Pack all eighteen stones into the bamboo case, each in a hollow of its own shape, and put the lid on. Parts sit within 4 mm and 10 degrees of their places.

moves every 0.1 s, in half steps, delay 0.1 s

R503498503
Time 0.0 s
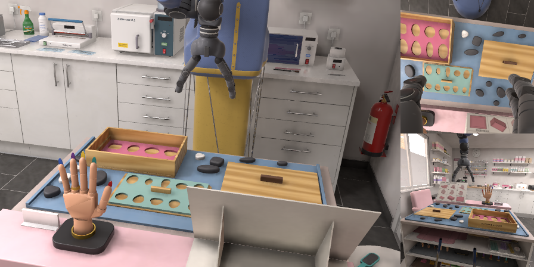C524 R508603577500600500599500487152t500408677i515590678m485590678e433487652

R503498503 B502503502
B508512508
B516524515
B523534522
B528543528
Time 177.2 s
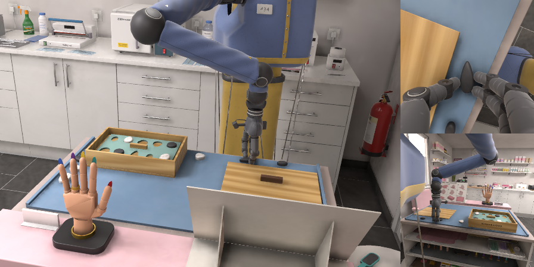C524 R558684613500600500491500600023t500475677i515521678m485520678e460556600

Rt500522491i500484494m500486494
Rt500524490i500483494m500484494
R502494504m500484494
R500480506
R492458501500504500500
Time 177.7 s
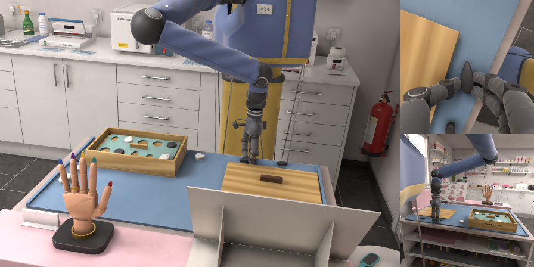C524 R558683613500600500491500600019t500478676i515519677m485519677e460556600

R476436497500508500500e464452514
R459424496500516500500e443442525
R446422492500528500500e430444537
R437432493502536501500e427438540
R436448491502538501500e439434539
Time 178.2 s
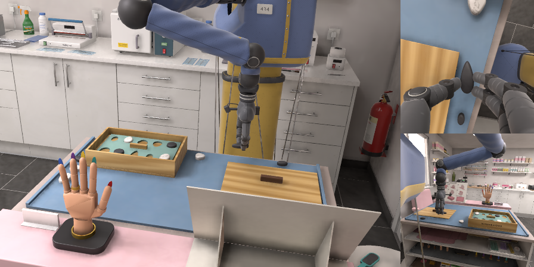C524 R546665611501600500511500599019t500478676i515519677m485519677e446541607

R436466491502538501500e438446544
R433480492502538501500
R429490490499538502500
R426496491499538502500
R429496490500538500500
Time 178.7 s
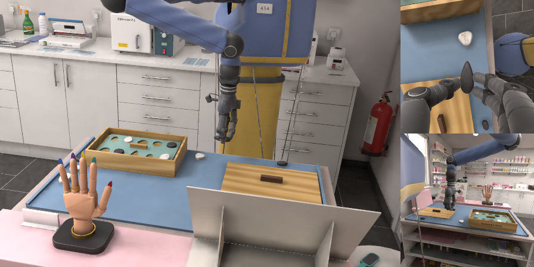C524 R527660608500600500545500589019t500478676i515519677m485519677e428534621

R429498490502540501500
R429498490500538503500
R429496490499538502500e443492565
R429496490499538502500
R427498492500538500500
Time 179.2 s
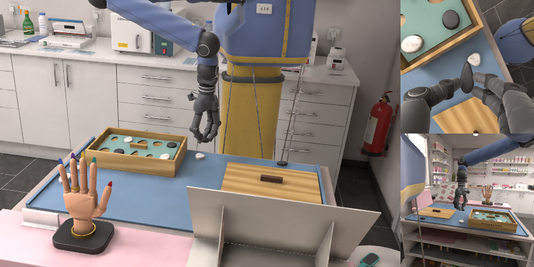C524 R509660605500600500571500570019t500478676i515519677m485519677e416533634

R429498490500538500500
R427498492499538502500
R429496490500538503500
R429496490500538503500
R429496490499538502500e467496559
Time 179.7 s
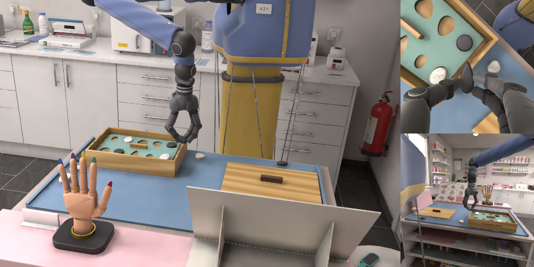C524 R487660602500600500593500537019t500478676i515519677m485519677e403534654

R427496492500538500500e470496559
R427496492500538500500e472498556
R429500493499538502500
R426500491499538502500
R420502488499538502500
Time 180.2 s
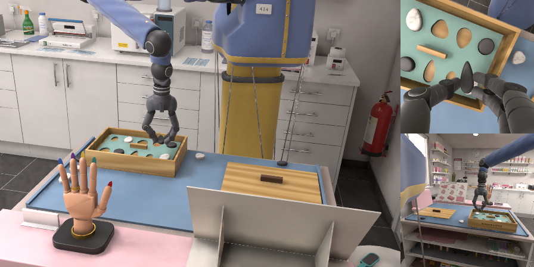C524 R466660599500600500600500502019t500478676i515519677m485519677e396534669

R414506488499534502500
R414510488500526500500
R427508492500516500500
R449506495
R471502496
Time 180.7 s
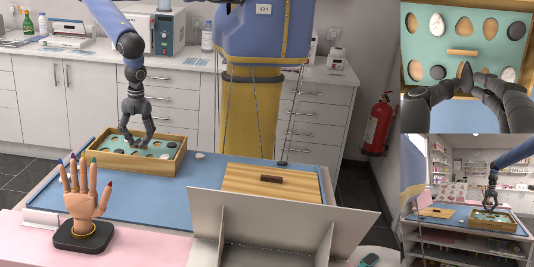C524 R446663596501600500598499481019t500478676i515519677m485519677e392535680

R490498499
hold
hold
hold
R506506500499506502500
R505518497500510500500
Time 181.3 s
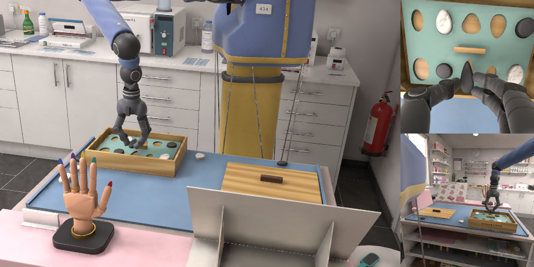C524 R444664596500600500598500481019t500478676i515519677m485519677e392535680

R504530498500508500500
R503534500
R503528503
R503516503i500483493
R503504503
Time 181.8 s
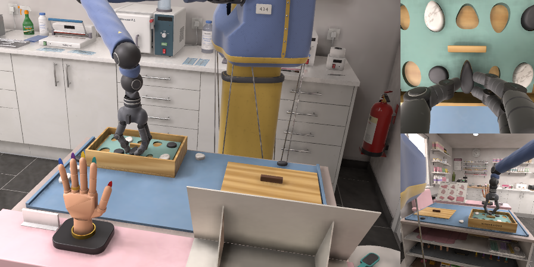C524 R445671595500600500597500476019t500478676i515519677m485519677e393537677

hold
hold
R502496501
Rt500516494i500487495m500488496
Rt500506499i500495499m500496499
Rt500499500i500501500m500501500
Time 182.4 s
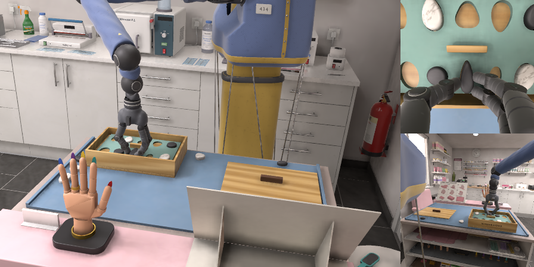C524 R445672595500600500597500476019t500477676i515519677m485519677e393537677

Rt500498500i500502500m500502500
Rt500497499i500503500m500503500
Rt500496500i500505500m500505500
Rt500494500i500509500m500509500
Rt500495500i500508500m500508500
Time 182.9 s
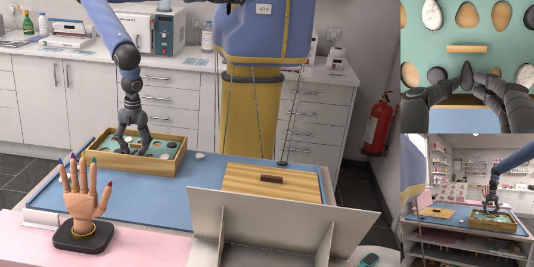C524 R445672595500600500597500476026t500474676i515522678m485522678e393537677

Rt500496500m500506500
hold
hold
R502484501i500501500
R500470500
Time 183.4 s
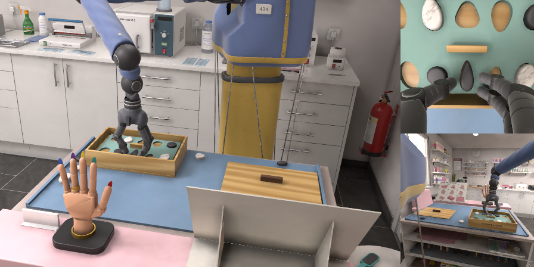C524 R445672595500600500597500476040t500468676i515530678m485530678e393537677

R491460498500496500500
R481460491500488500500
R468472482500480500500
R460486478502472501500
R456494477502466501500
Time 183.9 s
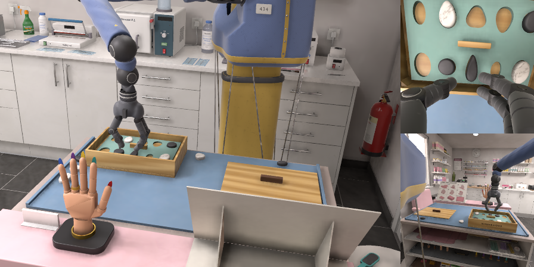C524 R439664592500600500599500487040t500468676i515531678m485530678e392536679

R458496479500462500500e500492497
R459496480499462502500
R459494480499462502500
R459496480499462502500
R460496478499464502500
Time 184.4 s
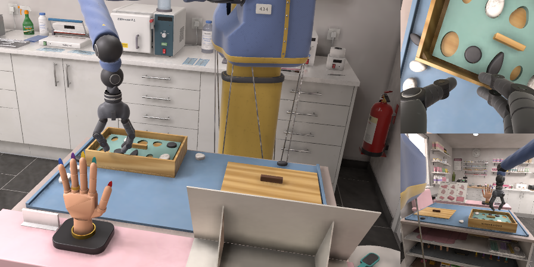C524 R427664586500600500597500523040t500468676i515531678m485530678e393535678

R460496478499464502500
R460496478500462500500
R459496480500462500500
R459496480499462502500
R460498478499462502500
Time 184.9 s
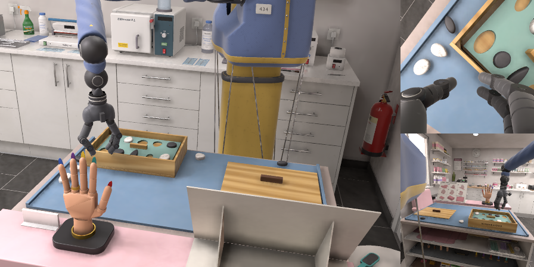C524 R415664579501600500584499555040t500468676i515531678m485530678e393535676

R460500478499464502500
R462504480499464502500e509496478
R463510481499462502500
R463514481499462502500
R462518483499462502500
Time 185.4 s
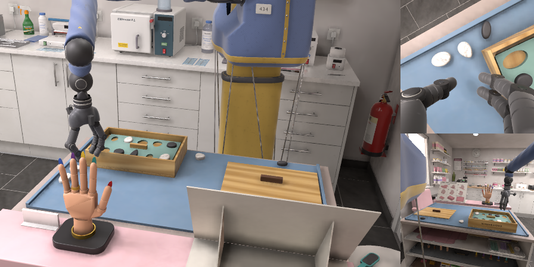C524 R405666574501600500562500578040t500468676i515531678m485530678e395534672

R462518483499462502500
R462518483499464502500
R459520477499466502500
R456522474499472502500
R462520480499482502500
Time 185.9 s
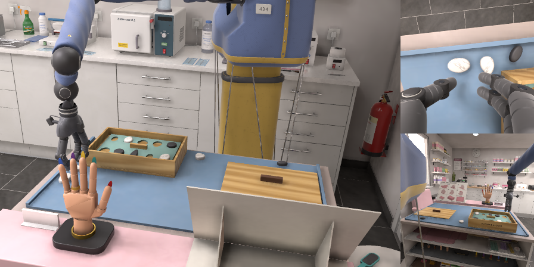C524 R393673567500600500529500596040t500468676i515531678m485530678e399536663

R472514486499492502500
R486504495
hold
R502496504500500500500
hold
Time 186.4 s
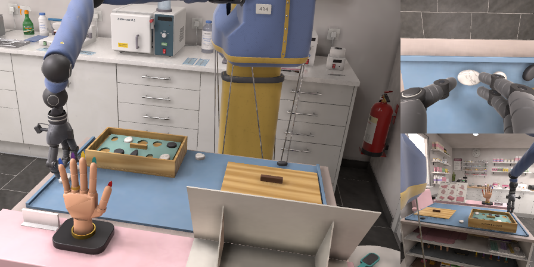C524 R387676564500600500523500597040t500468676i515531678m485530678e400537660

hold
R503500500t500495500i500505500m500505500e509502484
R504504501t500489500i500511500m500511500e509502478
R506506500499498502500
R504508501
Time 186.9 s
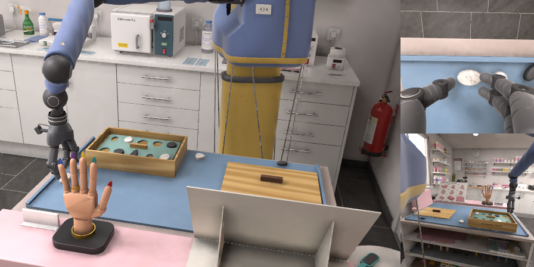C524 R388677564500600500523500597053t500462676i515537678m485537678e401537659

R504510501
R502508501
R502508501m500501500
R503508503
R503508503
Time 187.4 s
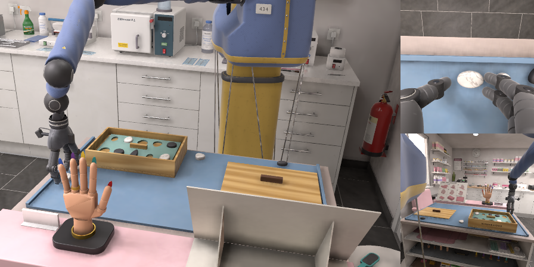C524 R388681564500600500522500597061t500457676i515541678m485541678e401538658

R503508503
R503508503
R503508503
hold
hold
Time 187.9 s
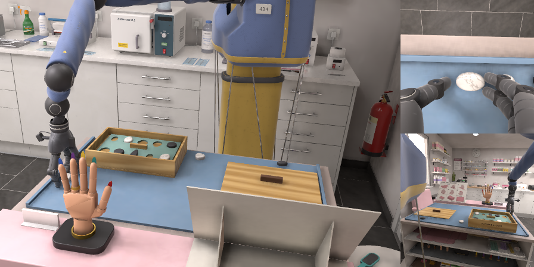C524 R388684564500600500522500597062t500457676i515542678m485542678e402539657

Rt500504500i500496500m500496500
hold
R502498501t500505500i500495500m500495500
Rt500504500i500495500m500495500
Rt500504500
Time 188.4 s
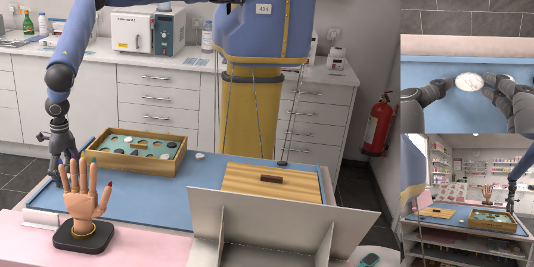C524 R388684564500600500522500597055t500462676i515539678m485539678e402539657

Rt500504500i500495500m500495500
Rt500504500
Rt500499500m500495500
Rt500499500i500495500m500500501
Rt500502500i500498500m500498500
Rt500507499i500497500m500496500
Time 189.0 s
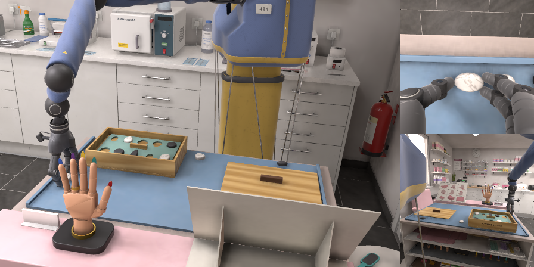C524 R388684564500600500522500597050t500464676i515537678m485536678e402539656

Rt500510498i500496499m500494499
R502496501t500508498
R503486503t500508498i500494499m500492498
R503468505
R511444518
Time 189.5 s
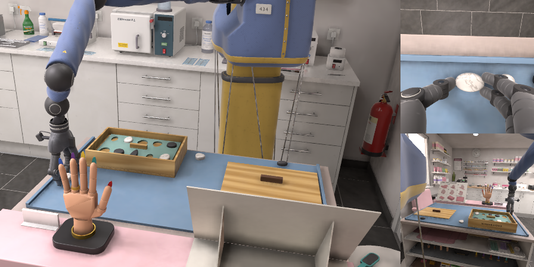C524 R388681564500600500522500597047t500467676i515537678m485535678e401538658

R522426535500498500500m500493499
R533418553
R542422564500498500500
R552442575
R556464584501498498500
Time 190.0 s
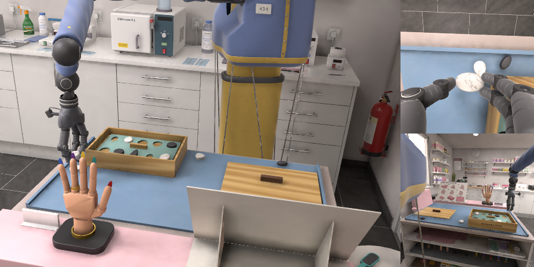C524 R397663578499600499521501598046t500467676i515536678m485535678e393533679

R561486591
R563500592504498498500t500505499i500495499m500495499
R558506586t500504500i500495500m500496500
R545504567501498498500t500500502i500497501m500497501
R524502537t500500502i500497501
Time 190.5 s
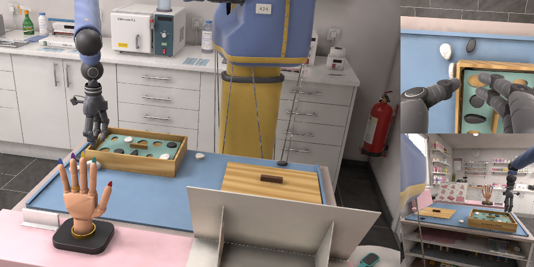C524 R412662599499600499519501598029t500476675i515528677m485526677e388535697

Rt500501502i500497501m500497501
Rt500503500i500496500m500496500
R502496501500500500500t500504500i500495500m500496500
Rt500505500i500495500m500495500
Ri500495500m500496500
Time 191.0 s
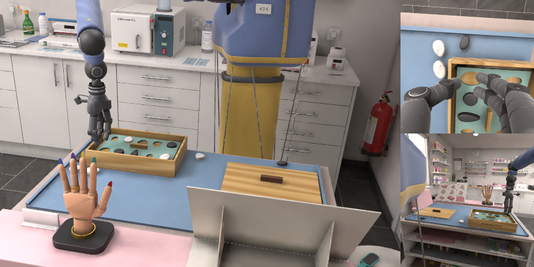C524 R412663601500600500519501598021t500479676i515523678m485522678e388535698

Rt500504500i500495500m500496500
Rt500505500i500495500m500495500
R502498501t500495500i500502500m500503500
R494498495t500485500i500512500m500513500
R483498485500498500500t500484500i500513500
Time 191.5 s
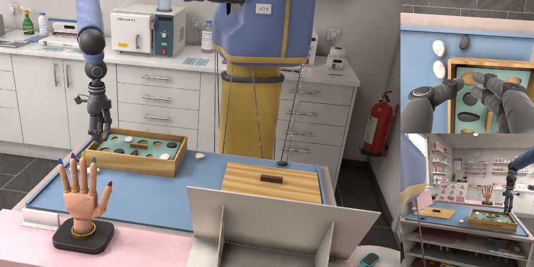C524 R412663601500600500519500598016t500481676i515519678m485519678e388535698

R467500471500494500500
R452500458500488500500
R441500448500484500500
R437500444500482500500
R445504454499484502500
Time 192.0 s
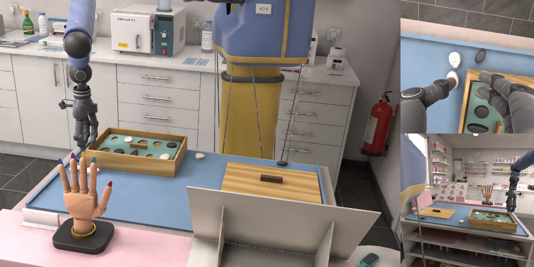C524 R398664588501600500508500600041t500467676i515531678m485531678e390535688

R459512464499486502500
R475530480499488502500
R488546489499488502500
R496546499499492502500
R500534500499496502500e508504475
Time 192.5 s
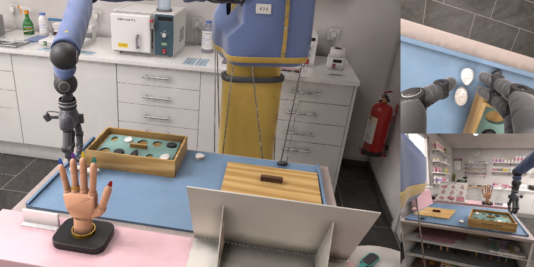C524 R391673582500600500496500600041t500467676i515531678m485531678e392537679

R503518503
hold
hold
hold
R506504502
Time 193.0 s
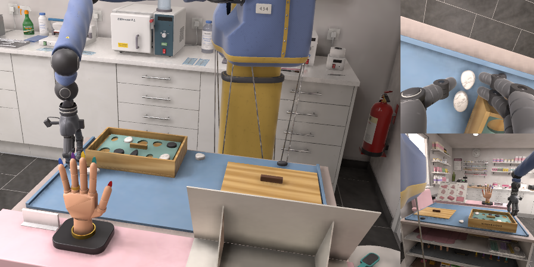C524 R391676582500600500496500600041t500467676i515531678m485531678e393536678

R509514502500502500500
R507524504500504500500
R506530502
R504524501
R503516503
